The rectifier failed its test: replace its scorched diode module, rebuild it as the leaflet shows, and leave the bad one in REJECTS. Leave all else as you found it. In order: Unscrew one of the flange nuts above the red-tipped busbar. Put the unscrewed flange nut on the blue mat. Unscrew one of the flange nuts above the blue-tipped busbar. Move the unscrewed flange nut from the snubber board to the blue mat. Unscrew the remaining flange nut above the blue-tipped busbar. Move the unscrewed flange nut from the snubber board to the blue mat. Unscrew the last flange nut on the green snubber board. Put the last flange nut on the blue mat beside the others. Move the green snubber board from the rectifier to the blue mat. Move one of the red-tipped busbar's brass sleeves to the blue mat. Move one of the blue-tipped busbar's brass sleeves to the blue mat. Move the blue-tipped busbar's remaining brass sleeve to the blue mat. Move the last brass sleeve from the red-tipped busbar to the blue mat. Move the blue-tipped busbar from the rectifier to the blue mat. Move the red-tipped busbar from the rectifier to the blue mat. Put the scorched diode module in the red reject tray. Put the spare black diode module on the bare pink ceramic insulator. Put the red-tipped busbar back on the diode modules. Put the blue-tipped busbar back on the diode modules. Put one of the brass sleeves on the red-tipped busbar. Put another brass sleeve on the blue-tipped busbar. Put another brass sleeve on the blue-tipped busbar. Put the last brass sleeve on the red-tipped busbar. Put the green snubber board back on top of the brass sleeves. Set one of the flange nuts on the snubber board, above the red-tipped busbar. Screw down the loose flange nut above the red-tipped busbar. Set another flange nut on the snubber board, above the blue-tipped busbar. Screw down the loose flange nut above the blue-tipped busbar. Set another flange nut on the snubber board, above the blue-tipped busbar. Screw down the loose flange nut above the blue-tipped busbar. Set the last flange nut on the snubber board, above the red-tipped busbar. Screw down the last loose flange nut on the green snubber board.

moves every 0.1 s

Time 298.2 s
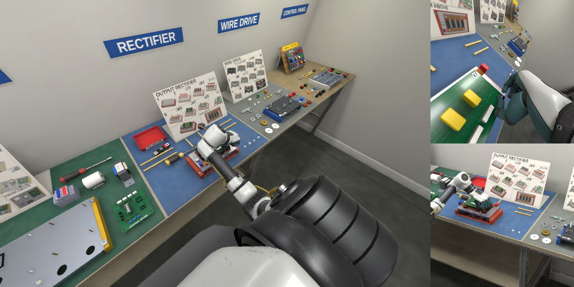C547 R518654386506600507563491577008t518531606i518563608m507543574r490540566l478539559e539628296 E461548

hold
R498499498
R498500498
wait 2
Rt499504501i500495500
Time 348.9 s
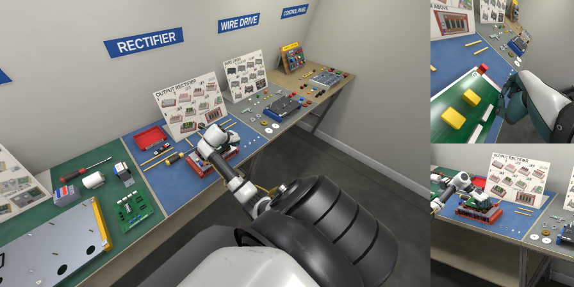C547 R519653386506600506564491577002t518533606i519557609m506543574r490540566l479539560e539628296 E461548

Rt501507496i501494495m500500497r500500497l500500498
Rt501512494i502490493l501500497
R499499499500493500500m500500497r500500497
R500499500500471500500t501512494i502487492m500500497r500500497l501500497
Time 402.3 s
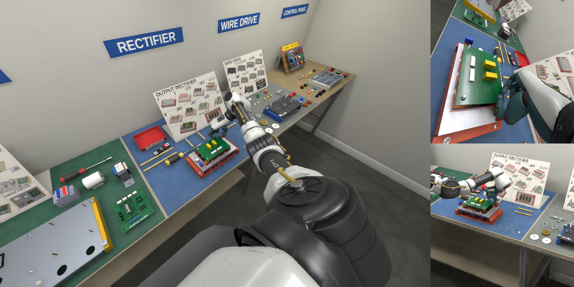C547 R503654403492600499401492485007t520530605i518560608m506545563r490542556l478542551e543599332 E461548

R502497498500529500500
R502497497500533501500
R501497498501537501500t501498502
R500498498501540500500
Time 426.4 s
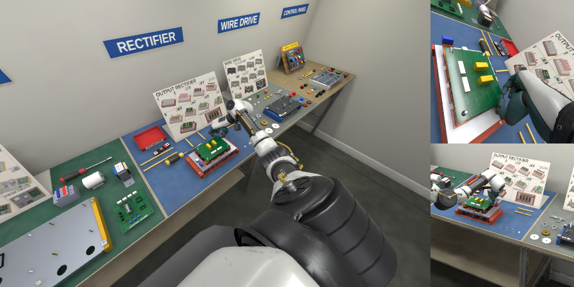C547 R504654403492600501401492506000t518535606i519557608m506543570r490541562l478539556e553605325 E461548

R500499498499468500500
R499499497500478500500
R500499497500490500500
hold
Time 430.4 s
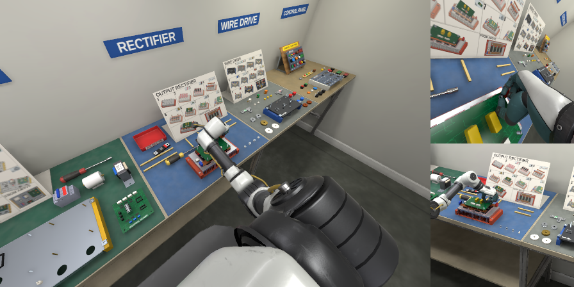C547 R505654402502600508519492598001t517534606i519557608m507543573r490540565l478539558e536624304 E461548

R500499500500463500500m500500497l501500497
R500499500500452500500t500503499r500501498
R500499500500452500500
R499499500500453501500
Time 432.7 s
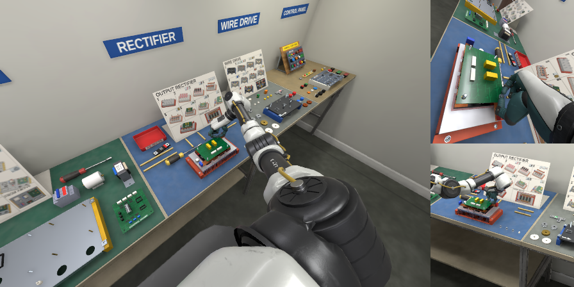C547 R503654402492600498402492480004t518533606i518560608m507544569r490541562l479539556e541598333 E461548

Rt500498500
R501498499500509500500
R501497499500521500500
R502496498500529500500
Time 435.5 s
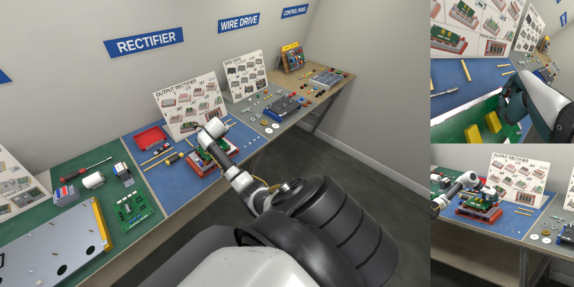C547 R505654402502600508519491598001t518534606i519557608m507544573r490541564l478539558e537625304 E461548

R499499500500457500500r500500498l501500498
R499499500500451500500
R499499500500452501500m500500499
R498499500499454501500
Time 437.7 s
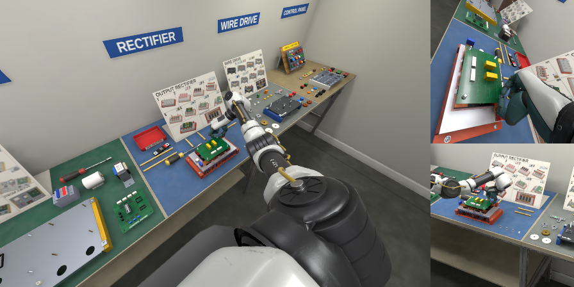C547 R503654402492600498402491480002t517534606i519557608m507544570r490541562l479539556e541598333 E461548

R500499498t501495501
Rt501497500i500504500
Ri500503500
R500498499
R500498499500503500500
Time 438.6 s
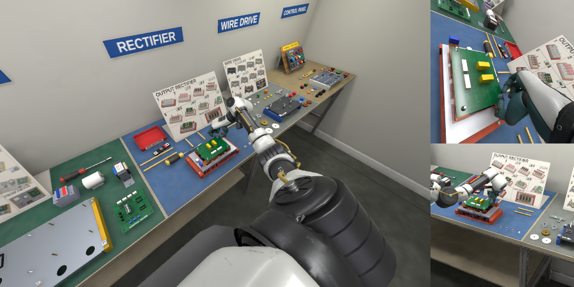C547 R504653402493600501401492510008t517531606i518563608m507544570r490541563l479539556e553605326 E461548

R500497498500538500500
R499498499500541501500m500500503r500500502l500500502
R499498498501542501500i499499499r500500502
R499499498501542500500
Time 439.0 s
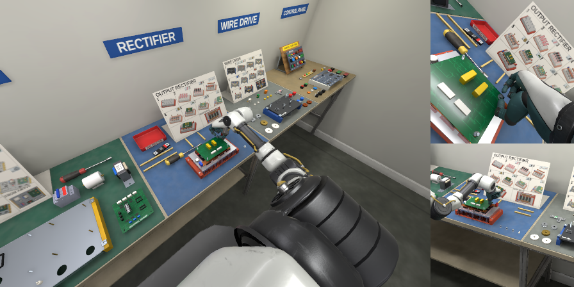C547 R504653403494600505422492562007t518531606i518563608m507544574r490540565l479539559e562612315 E461548

R500499498500543500500
R500500498500545500500
R500500499501547499500
R500501499500550499500
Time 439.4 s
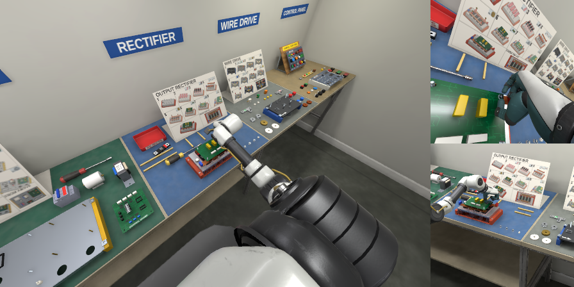C547 R505653402497600508474491596007t518531606i518562608m507544574r490540566l479539559e551621306 E461548

R500501498500550499500
R499501498500533498500
R499500498500514498500
hold
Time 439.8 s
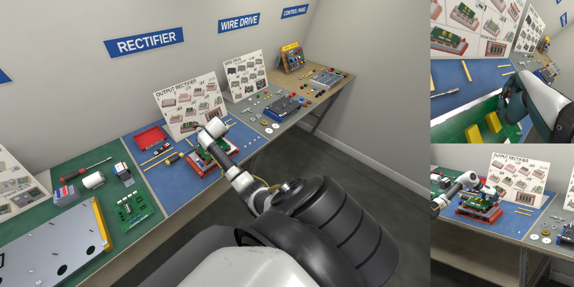C547 R505654402502600509521491597007t518531606i518562608m507544574r490540566l479539559e537625304 E461548

hold
hold
hold
Rt500505500i501495500
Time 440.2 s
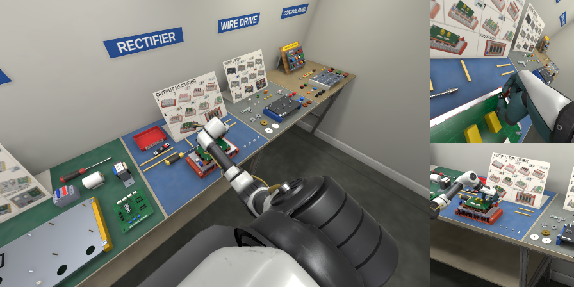C547 R505654402502600508522491597007t518531606i518562608m507544574r490540566l479539559e536625304 E461548

hold
Ri501495500
Rt500498500i500495500
Ri500499500
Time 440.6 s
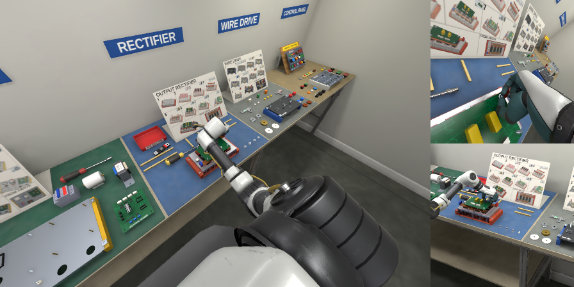C547 R505653402502600508521491597001t517534606i519557608m507544574r490540566l479539559e536625304 E461548

Rt500502498i500496497m499500499r500500499l500500499
R500499499500488500500t501504498i501497497m500500497r500500497l500500498
R499498499500467500500t501506498i501495498l500500497
R499498500500453500500t501504499i501495498m500500497r500500497
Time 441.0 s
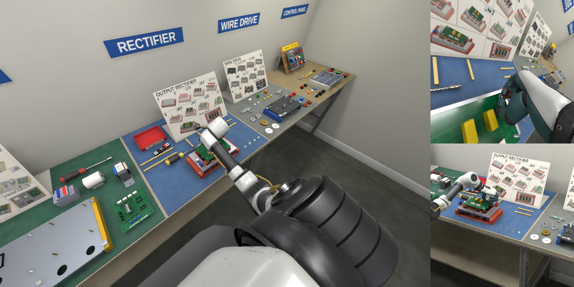C547 R505654402501600508501492600001t518534606i519557608m507544572r490540563l478539557e543624304 E461548

R499498500500451501500t500504499m500500497l500501498
R499499500499453501500t500503499r499501498
R498499499499455501500i501496498
R498499499500457501500
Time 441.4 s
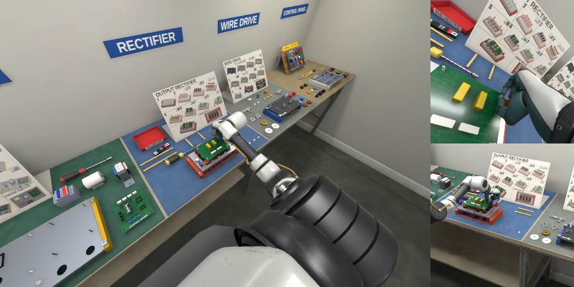C547 R504654403495600506438492578001t518535606i519557608m507544569r490541561l478540555e559616311 E461548

R498499499500457501500
R499499499500457500500
R499499499500458500500
R499499499500461501500
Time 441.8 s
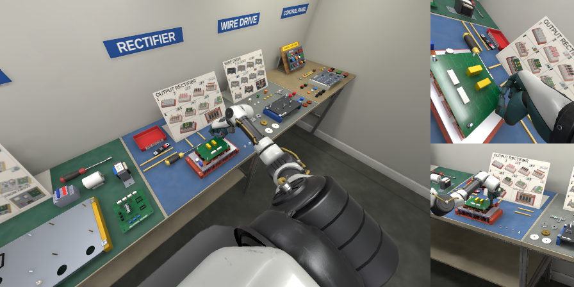C547 R504654403493600503405492529001t518535606i519557608m507544569r490541561l478540555e557607322 E461548

R499498498499465501500
R499499498499467500500
R498498498500474500500
R499498497
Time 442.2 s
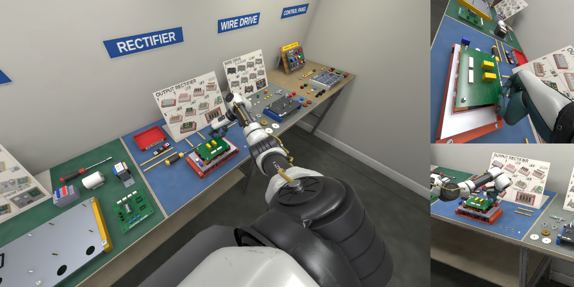C547 R503654402491600498402491484001t519535606i519557608m507544569r490541561l478540555e543599332 E461548

R500498497500496500500
hold
R500498498
hold
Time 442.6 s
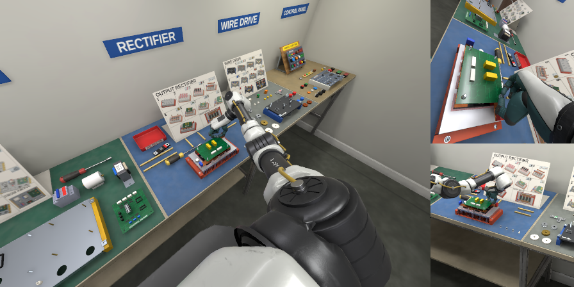C547 R503653402491600498402491480001t518534606i519557608m507544569r490541561l478540555e541598333 E461548

hold
Rt499501500i500498499
Rt500500499i500499500
Rt500498500i500502500
Rt500495502i500504500
R500498498
Rt500498500i499504500
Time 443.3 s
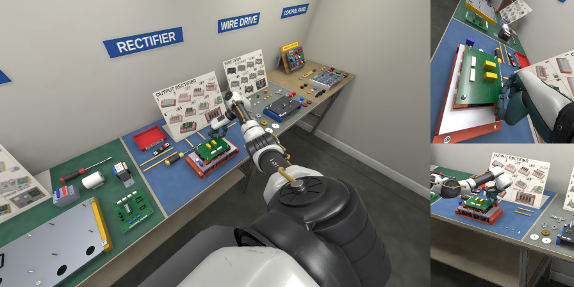C547 R503653402491600498402491480007t518530607i519561608m507544569r490541561l478540555e541598333 E461548

Ri500502500
Rt500500499
R500498499501507500500
R501497499501519499500
R502496498500528499500
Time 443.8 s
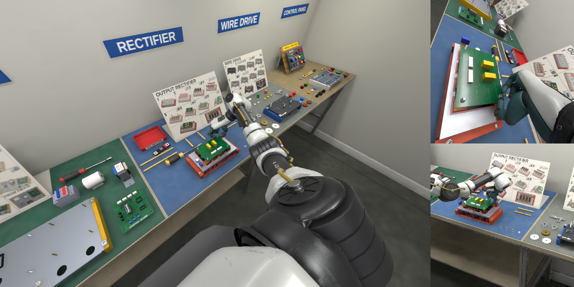C547 R504654403492600499401492492008t518530606i519562608m507544569r490541561l478540555e546601330 E461548

R501496497500532500500t500501500i499501500m500500502r500500502l500500501
R501497498500536501500m500500504l500500502
R500498498501539501500m500500504r500500502
R499498498501542500500i500500499m500500503r500500502l500500502
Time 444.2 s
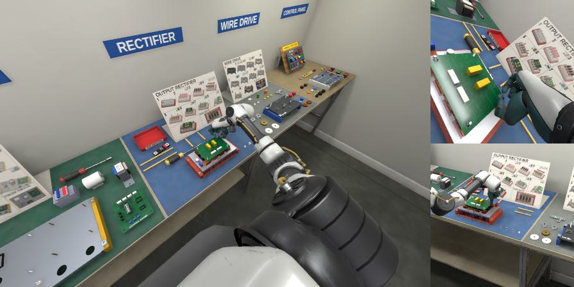C547 R504653403493600503409492541007t518531606i518563608m507544572r490541563l478540557e560608319 E461548

R499498498501542500500r500500502
R500498498500543500500l501500501
R500499498500544500500m500500501r500500501
R500500499501545500500r500499501l501499501
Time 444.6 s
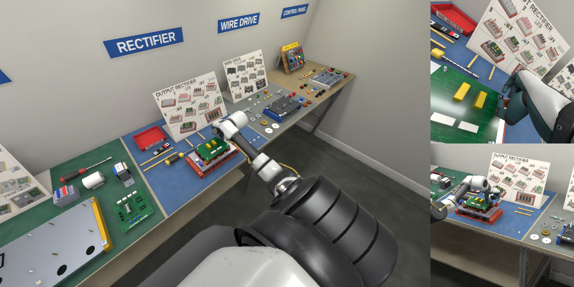C547 R504652402495600507450492586007t518531606i518563607m507544574r490541565l478540558e558618309 E461548

R500501498500548499500
R500501498500552499500
R499501498500544499500
R499500498500525498500
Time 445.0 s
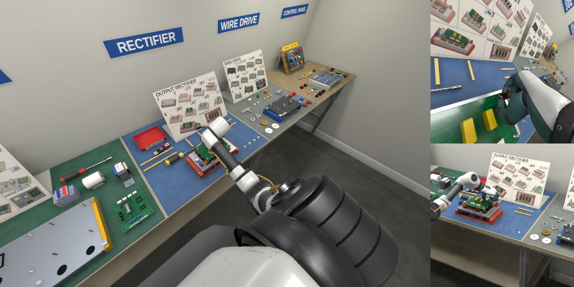C547 R505653402500600509514491599007t518531606i518563607m507544574r490540566l479539559e539624304 E461548

hold
hold
R500499499
R499499499500500500500t499505500i500495500
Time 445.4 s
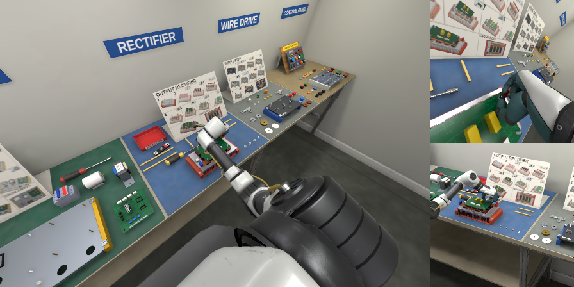C547 R505653402502600508522491597007t518531606i518563607m507544574r490540566l479539559e536624304 E461548

hold
Rt500504500
Rt500498500i500495500
hold
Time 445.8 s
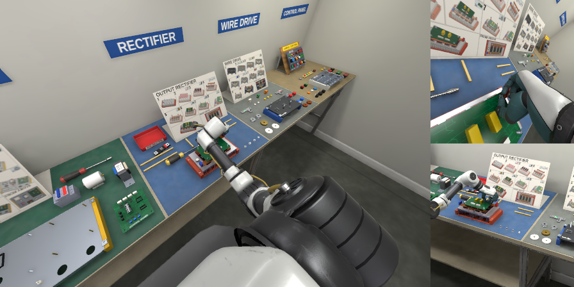C547 R505653402502600508522491597002t517534606i518558608m507544574r490540566l479539559e536624304 E461548

Rt500500499i500499499
Rt501506497i501496496m500500498r500500498l500500499
Rt502511495i502492494m500500497r500500497l501500497
R500498499500490500500t502511495i502490494m500500497
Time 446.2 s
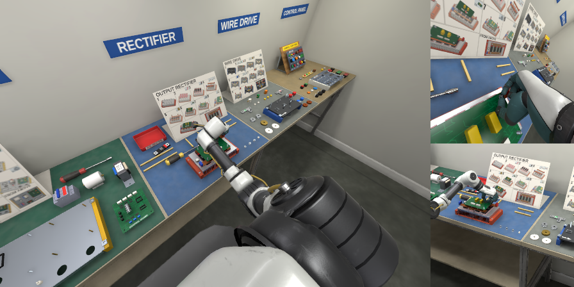C547 R505654402502600508522492597001t517534606i519557607m507544572r490540564l479539558e536624304 E461548

R500498500500469500500t501512495i502488494m500500497r500500497l501501497
R499498500500454500500m500500497r500500497
R499498500500451501500m500500497l500500498
R499499499500453501500t501511494m500500497r500501497l500500498
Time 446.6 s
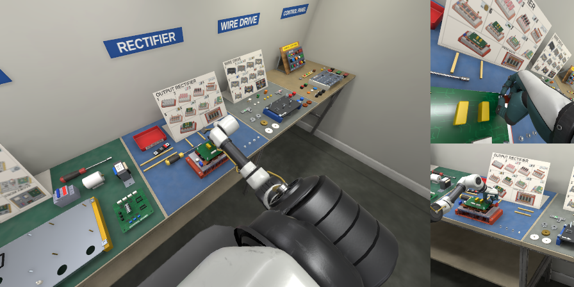C547 R505653403498600508468492594000t518535606i520557608m507544569r490540561l479540555e552621307 E461548

R499499499500455500500
R498499499499456500500m500500497r500501497l500501498
R498499499499457500500
R499499498499457501500m500500497r500501498l500501498
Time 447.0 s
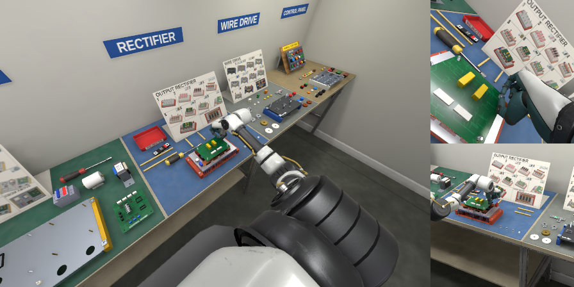C547 R504653403494600505418492557000t518535606i520557608m507544565r490541558l478541552e561611316 E461548

R499499498499458501500
R499499498499461500500
R499499498500465500500m500501499r500501499
R499499498500467500500
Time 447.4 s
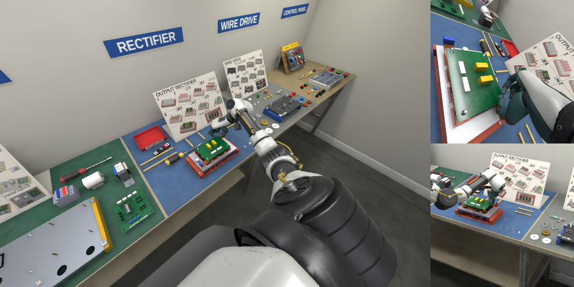C547 R503653403492600501400492505000t518535606i520557608m507544563r490542556l478541551e551604327 E461548

R499498497500473500500
R500498497499485500500
hold
hold
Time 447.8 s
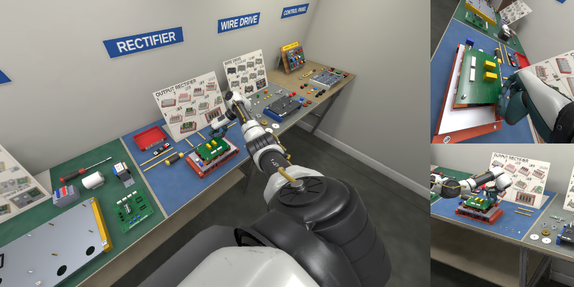C547 R503653402491600497402491480000t518535606i520557608m507545563r490543556l478541551e541598333 E461548

hold
Rt501506497i501493496
Rt500501500i500499500
Rt500498500i500502500
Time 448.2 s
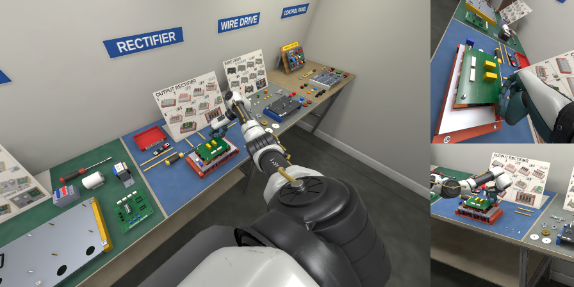C547 R503653402491600497402491480001t517535606i520557608m507545563r490543556l478541551e541598333 E461548

Rt500496500i499504500
hold
Ri500503500m500500501r500500501
Rt501500500i499502500m500499504r500498502l501498502
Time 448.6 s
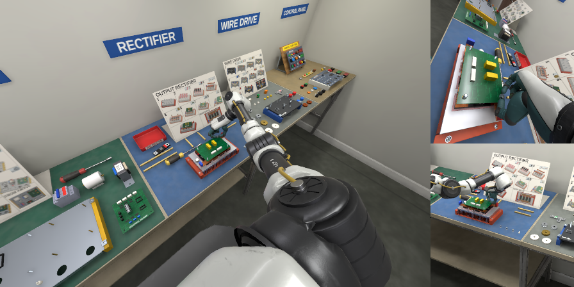C547 R503654402492600497402491480007t517531606i519561608m507545563r490543556l478541551e541598333 E461548

Rt500501500r500498502
R500498499501506500500i500501500r500499502l500499502
R500497499501518500500m500500503r500500502l500500502
R502496498500527499500t500499500i500500499m500500504r500500502l500500502
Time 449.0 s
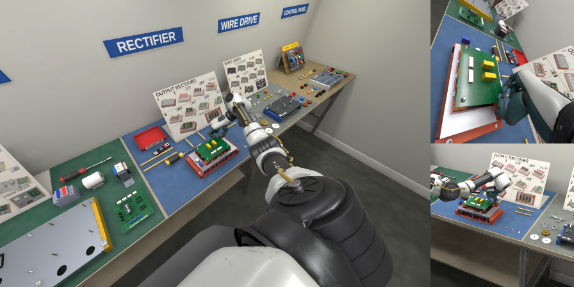C547 R504654402492600499401492491006t517532606i519562608m507544567r490541559l478540554e546601330 E461548

R501496497500531500500m500500505r500500502
R501497498501536500500i499500500m499500504r500500502l500500502
R500498498501540500500m499500503r500500502
R500497498500542501500m500500502r500500502l500500502
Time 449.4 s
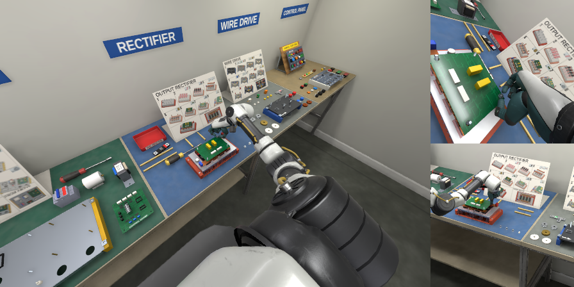C547 R504653403494600503409493540007t517531606i518562608m506544573r490541562l478539556e560608319 E461548

R499498498500542501500r500500502
R499498499501542500500m500500501r500500502l501500502
R500499499501544500500r500500502
R500500498500545500500r500500502l500500502
